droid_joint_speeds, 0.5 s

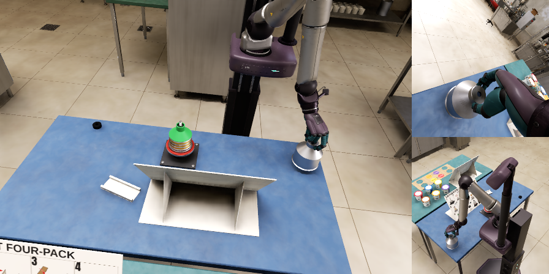R joints -25 49 13 125 12 -32 -19, 383 262 138, 0 -1 -100, 81 59 0, 37, tips 15 21 124, 25 74 125, 7 72 124, -10 40 61, -21 40 55. Torso joints 887. Base. Camera 1227 -146 893, -73 -2 -68, -9 99 7

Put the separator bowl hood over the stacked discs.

[0.45, -0.50, -0.02, 0.38, -0.13, 0.13, 0.16, 0.77, 0.000, -0.003, 0.002, -0.001, -0.001, 0.002, -0.001, 0.002, 0.002, 0.000, 0.001, -0.007, -0.001, 0.002, -0.005, 0.000, 0.000, 0.000, 0.000]
